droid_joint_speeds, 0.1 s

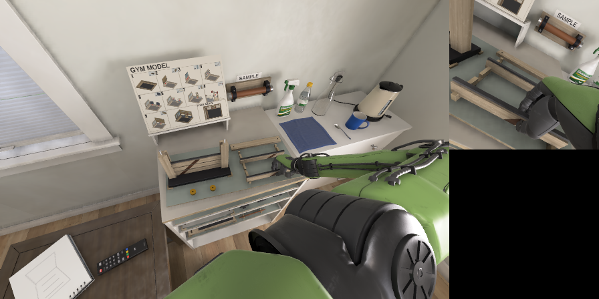R joints -51 76 102 -18 96, 318 -469 45, 4 12 -99, 94 -34 0, 8, tips 15 36 124, 23 59 125, 6 59 125, -10 41 58. Torso joints 836. Base. Head -33 52. Camera 113 -42 735, 52 -34 -79, -55 -84 0

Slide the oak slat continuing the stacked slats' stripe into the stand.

[-0.04, 0.07, 0.03, -0.02, 0.06, 1.00, 0.000, 0.000, 0.000, 0.000, 0.000, 0.000, 0.000, 0.000, 0.000, 0.000, 0.000, 0.000, 0.108, 0.000, 0.000, 0.00, 0.00, 0.00]
